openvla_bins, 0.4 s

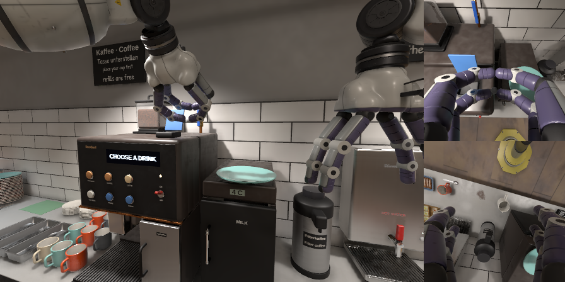R 359 87 410, 0 100 10, -100 0 1, 202, tips 29 -117 235, 29 116 235, -29 116 235, -29 -116 235. L -75 -90 639, 20 62 76, 96 3 -28, 0, tips 29 13 210, 29 -9 210, -29 -19 210, -29 19 211. Camera 200, 0 -100 -9

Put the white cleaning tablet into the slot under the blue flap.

128 128 128 128 128 128 255 128 128 128 128 128 128 128 128 128 128 128 128 81 132 149 120 127 131 0 128 128 128 128 128 128 128 128 128 128 128 128
